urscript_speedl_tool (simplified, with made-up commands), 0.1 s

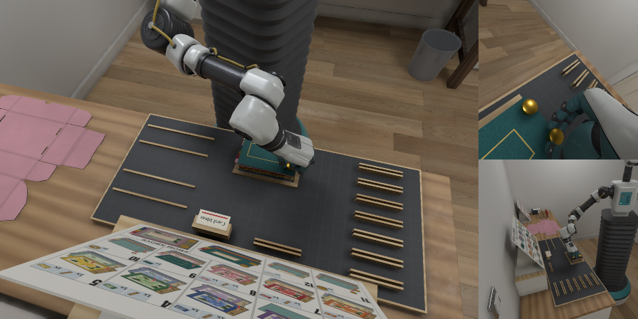R 115 650 395, -1 100 0, 100 1 1, 16, tips 15 29 124, 24 58 126, 7 62 126, -10 40 61, -21 40 55. Base. Camera 725, -2 85 53, 100 3 0

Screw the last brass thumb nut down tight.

speedl(in_tool([0.004, 0.011, 0.002, -0.02, -0.03, 1.43]), a=5)
rq_move(253)
set_thumb([-0.001, 0.012, -0.009])
set_index([-0.002, -0.011, -0.009])
set_middle([0.003, -0.010, -0.001])
set_ring([0.000, 0.000, -0.011])
set_little([-0.005, -0.002, -0.015])
set_base([0.000, 0.000, 0.00])
